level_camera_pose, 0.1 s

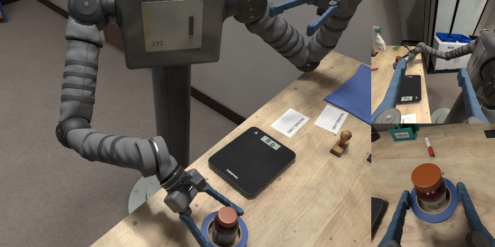R 96 705 356, 68 60 -42, -53 0 -85, 111. L 286 395 807, -83 19 -52, -52 4 85, 124. Camera 737, 0 70 72, 100 0 0
R524676339568560458447500415111 L571599452417519448448504585124

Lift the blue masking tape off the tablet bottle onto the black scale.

R524667339568560458447500415102
